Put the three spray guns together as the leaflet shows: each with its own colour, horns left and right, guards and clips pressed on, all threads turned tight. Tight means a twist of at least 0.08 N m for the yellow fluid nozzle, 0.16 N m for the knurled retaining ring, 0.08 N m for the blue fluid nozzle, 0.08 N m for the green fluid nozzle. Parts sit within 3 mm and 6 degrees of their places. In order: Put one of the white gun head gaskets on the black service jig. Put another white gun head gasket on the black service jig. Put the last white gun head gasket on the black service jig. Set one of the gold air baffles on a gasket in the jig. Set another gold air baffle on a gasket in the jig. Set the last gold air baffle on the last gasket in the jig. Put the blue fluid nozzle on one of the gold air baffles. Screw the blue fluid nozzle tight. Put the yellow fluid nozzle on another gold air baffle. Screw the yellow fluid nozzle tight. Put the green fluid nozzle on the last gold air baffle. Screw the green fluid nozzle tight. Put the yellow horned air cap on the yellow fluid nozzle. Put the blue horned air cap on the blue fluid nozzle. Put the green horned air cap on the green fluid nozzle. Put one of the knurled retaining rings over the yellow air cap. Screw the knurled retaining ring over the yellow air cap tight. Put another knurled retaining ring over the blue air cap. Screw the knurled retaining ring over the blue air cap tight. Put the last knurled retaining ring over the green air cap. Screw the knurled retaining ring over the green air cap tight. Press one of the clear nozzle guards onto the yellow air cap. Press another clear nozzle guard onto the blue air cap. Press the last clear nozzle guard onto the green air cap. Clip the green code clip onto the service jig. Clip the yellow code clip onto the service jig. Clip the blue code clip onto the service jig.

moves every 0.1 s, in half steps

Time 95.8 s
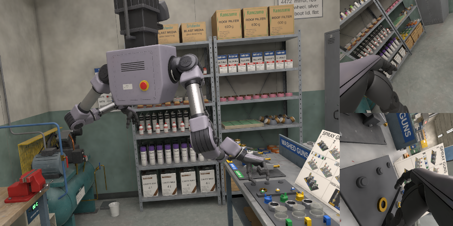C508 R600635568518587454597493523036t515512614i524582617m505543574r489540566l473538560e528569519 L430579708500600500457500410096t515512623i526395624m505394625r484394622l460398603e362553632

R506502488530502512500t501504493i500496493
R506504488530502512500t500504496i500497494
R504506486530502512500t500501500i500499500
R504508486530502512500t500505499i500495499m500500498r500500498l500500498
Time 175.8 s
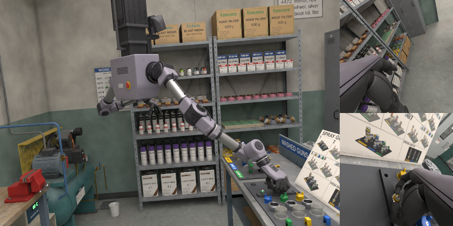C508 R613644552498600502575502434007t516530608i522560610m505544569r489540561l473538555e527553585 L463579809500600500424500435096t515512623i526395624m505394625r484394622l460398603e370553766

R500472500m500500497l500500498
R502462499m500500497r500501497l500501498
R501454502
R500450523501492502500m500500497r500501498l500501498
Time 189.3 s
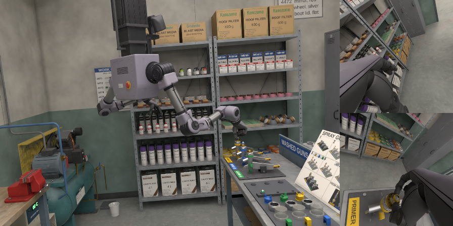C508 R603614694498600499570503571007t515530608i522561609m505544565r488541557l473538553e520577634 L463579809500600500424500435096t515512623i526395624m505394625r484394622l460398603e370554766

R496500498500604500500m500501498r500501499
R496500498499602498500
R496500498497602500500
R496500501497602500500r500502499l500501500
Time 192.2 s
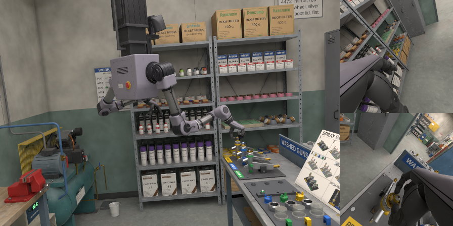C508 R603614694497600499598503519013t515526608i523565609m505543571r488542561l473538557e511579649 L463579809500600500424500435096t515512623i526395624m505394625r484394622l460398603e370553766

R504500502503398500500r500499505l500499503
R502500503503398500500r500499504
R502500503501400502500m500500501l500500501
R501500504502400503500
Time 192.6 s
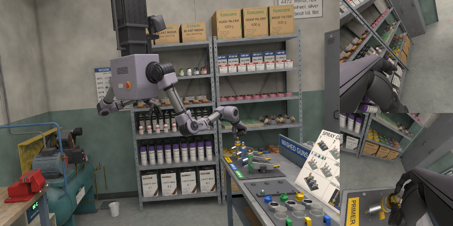C508 R603614694499600497557503582013t515527608i523565609m505543574r489540566l473537559e521576634 L463579809500600500424500435096t515512623i526395624m505394625r484394622l460398603e370553766

R501500502502400503500
R501500502501396502500
R501498504500396503500
R498498504500396503500
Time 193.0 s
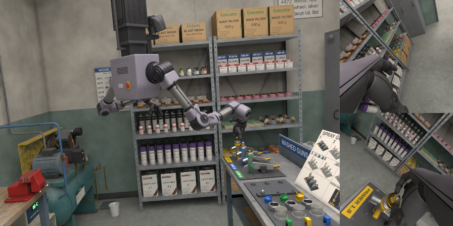C508 R603615695501600497484504599013t515527608i523565609m505543574r489540566l473538560e537569634 L463579809500600500424500434096t515512623i526395624m505394625r484394622l460398603e370554766

R497498502500398503500
R497498502500398503500
R497498502500400503500
R495498504498404504500
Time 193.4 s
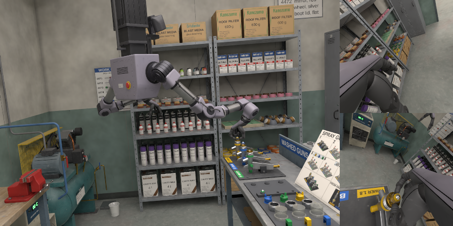C508 R603615695503600499421503561013t515527608i523565609m505543574r489540566l473538560e548559652 L463579809500600500424500434096t515512623i526395624m505394625r484394622l460398603e370554766

R494496502498440504500
R496494501498478504500
hold
hold
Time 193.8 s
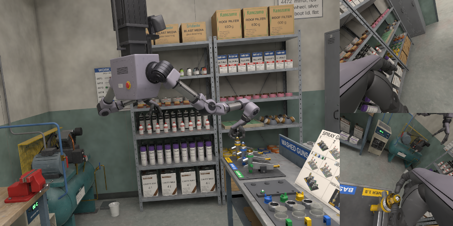C508 R602614695502600499411502545013t515527608i523565609m505543574r489540566l473538560e552553660 L463579809500600500424500435096t515512623i526395624m505394625r484394622l460398603e370554766

R501500502500500500500
R500500500
Rt501504500i500497500
R500502500500502500500t500505500i499496500
R500502500500504500500i499496500
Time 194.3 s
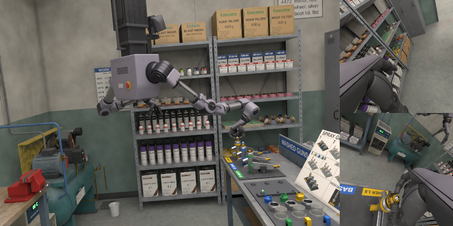C508 R602614695502600499411502546009t516529608i522563609m505543574r489540566l473538560e552553660 L463579809500600500424500435096t515512623i526395624m505394625r484394622l460398603e370554766

R500502500500504500500t500498500i500495500
R500502500500504500500t501499499i500499499
R500500500500504500500t501505498i500495498m500500498r500500498l500500498
R502500499500526500500t501510496i499493496m500500497r500500497
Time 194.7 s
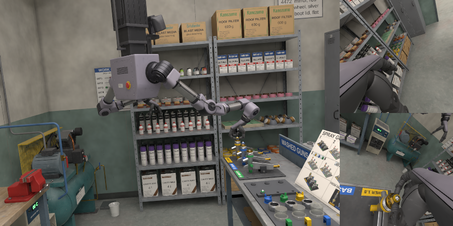C508 R602615695502600499413502548008t516529608i522561609m505543574r489540566l473538559e551554660 L463579809500600500424500435096t515512623i526395624m505394625r484394622l460398603e370554766

R504500499500566500500t501506498i500495498m500500497l500500497
R505500496499592498500t501504498i500496498m500500497r500500497
R505500496500600500500t501505498i500495497m500500497r500500497l500500498
R503502498500602500500t501506498i500493497m500500497l500500498
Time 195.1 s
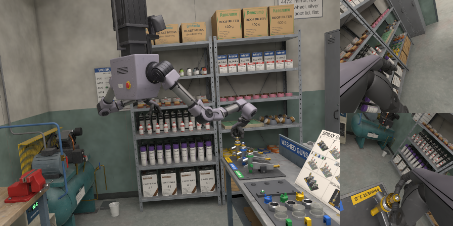C508 R603615695501600497455503589007t516530608i522561609m505543569r489540562l473538556e544564643 L463579809500600500424500435096t515512623i526395624m505394625r484394622l460398603e370553766

R502500496502602499500t501507497i500492496m500500497r500500497l500500498
R502500496502602499500t501508497m500500497l500500498
R500500497502602499500t501510496i499490495m500500497r500501497l500501498
R500500497502600499500m500500497l500501498
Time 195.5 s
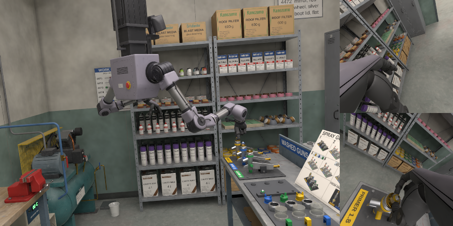C508 R603615694498600497530503595007t515530608i522561609m505544566r488541558l473538554e530572631 L463579809500600500424500435096t515512623i526395624m505394625r484394622l460398603e370553766

R499500498500602500500t501511496i499489495m500501498r500501498l500501498
R498500497499604498500m500501498r500501498
R498500497499604498500t502512496m500501499r500501499l500501499
R499502498499602498500
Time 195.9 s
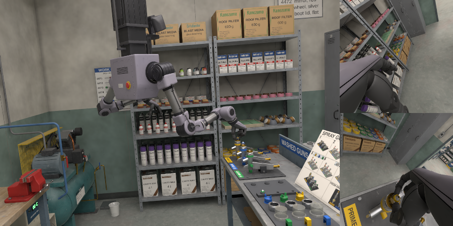C508 R603614694497600500588503548007t514531608i522561610m505545563r488542556l473539552e515578639 L463579809500600500424500434096t515512623i526395624m505394625r484394622l460398603e370554766

R497502500497602500500
R497502500497602500500
R496502501497602500500
R496502501498604501500
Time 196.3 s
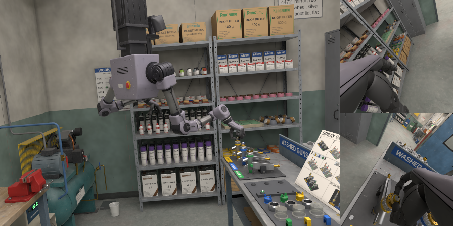C508 R602614693498600502596503473007t514531608i522561610m505545563r488542556l472539551e511578656 L463579809500600500424500434096t515512623i526395624m505394625r484394622l460398603e370554766

R497502502498602501500
R497502502498600501500
R498502504498600501500
R498502504498604501500
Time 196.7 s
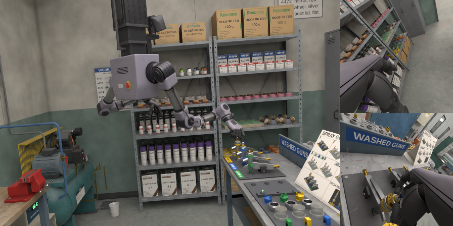C508 R602615694499600503551503414007t513531608i522560609m505545563r488542556l472539551e520571670 L463579809500600500424500434096t515512623i526395624m505394625r484394622l460398603e370554766

R499502506498602501500
R498500504498578501500
R500500503498540501500
Rt505511495i499488493r500501499l500501499
